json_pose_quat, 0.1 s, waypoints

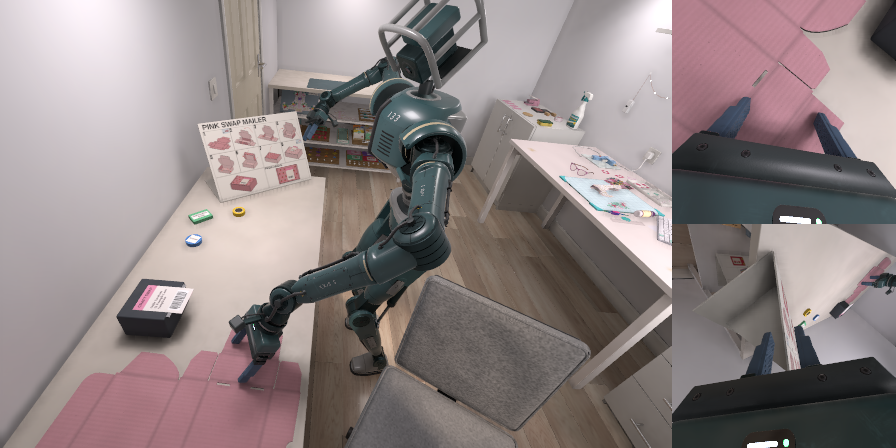R 361 -422 985, 42 65 -63, -47 75 47, 30. L 499 542 838, 51 18 -84, 32 -95 0, 89. Base. Camera 369 943 1551, -11 -79 -61, -99 6 10
{"right": {"position": [0.361, -0.422, 0.985], "rotation": [0.292, -0.158, 0.889, 0.314], "gripper": 0.030}, "left": {"position": [0.499, 0.542, 0.838], "rotation": [0.047, -0.946, -0.157, -0.278], "gripper": 0.089}, "base": [0.000, 0.000, 0.000]}

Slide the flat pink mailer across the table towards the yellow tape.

{"right": {"rotation": [0.293, -0.157, 0.890, 0.313]}, "left": {"position": [0.471, 0.523, 0.835], "rotation": [0.049, -0.948, -0.161, -0.269], "gripper": 0.090}, "base": [0.001, 0.000, -0.001]}
